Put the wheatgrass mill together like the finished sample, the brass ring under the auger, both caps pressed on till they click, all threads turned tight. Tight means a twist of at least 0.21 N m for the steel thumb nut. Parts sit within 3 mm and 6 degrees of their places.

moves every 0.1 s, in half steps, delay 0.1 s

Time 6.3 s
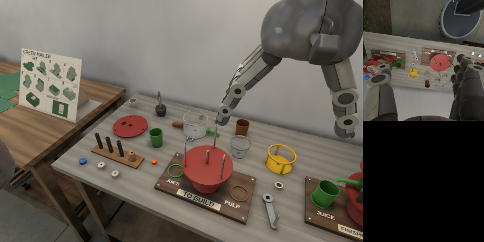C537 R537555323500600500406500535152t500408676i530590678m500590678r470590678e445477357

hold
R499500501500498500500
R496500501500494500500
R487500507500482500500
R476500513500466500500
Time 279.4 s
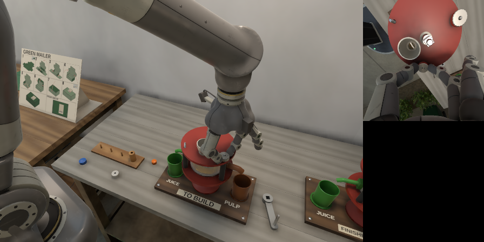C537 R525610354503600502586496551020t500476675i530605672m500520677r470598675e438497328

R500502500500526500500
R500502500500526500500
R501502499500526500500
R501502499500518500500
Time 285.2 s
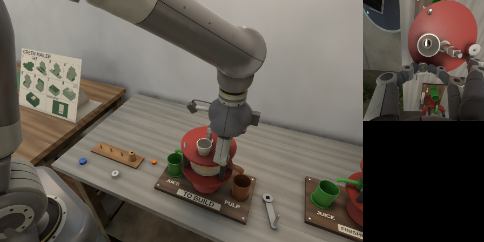C537 R525610354501600504540496592021t500476675i530607670m500520677r470607670e439497326

R500498500500530500500
R500500500500500500500
hold
hold
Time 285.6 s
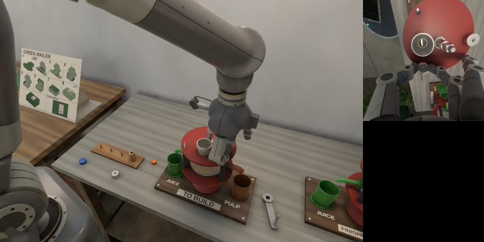C537 R525610354502600503551496586021t500476675i530600675m500520677r470599675e439497327

hold
hold
R500500500500502500500
R500500500500510500500
R500500500501518499500
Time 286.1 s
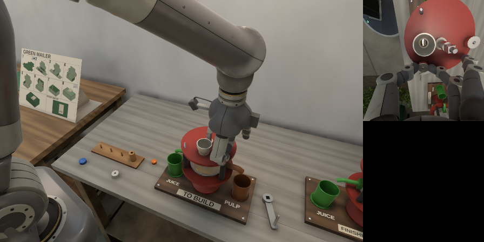C537 R525610354502600503552497585021t500476675i530599675m500520677r470599675e439497327

R500500500501522499500
R500500500500524500500
R500500500500526500500
R500500500501526499500
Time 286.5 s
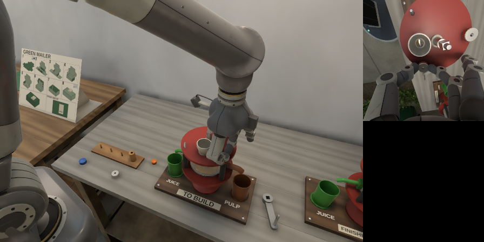C537 R525610354502600503566496575021t500476675i530599675m500520677r470599675e438497327

R500502500501524499500
R501502501500522500500
R501502501500516500500
hold
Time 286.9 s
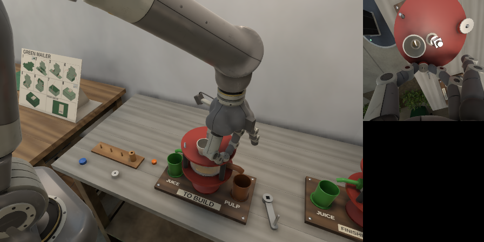C537 R525610354503600503575496566021t500476675i530599675m500521677r470599675e438497327

hold
hold
hold
hold
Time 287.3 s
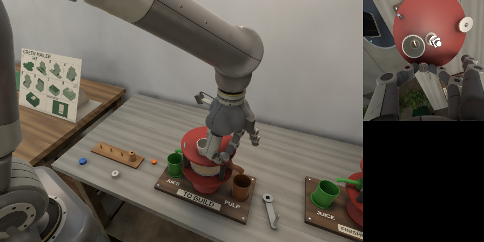C537 R525610354503600503576496565021t500476675i530599675m500521677r470599675e438497327

hold
hold
hold
hold
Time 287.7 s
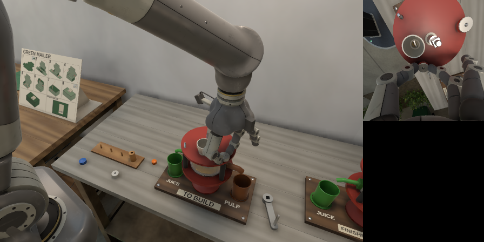C537 R525610354503600503576496565021t500476675i530599675m500520677r470599675e438497327

hold
Rt500511496m500483493
Rt500499500m500499500
Rt500498500m500501500
Rt500498500m500502500
R500502500t500497500m500503500
Rt500497500m500503500
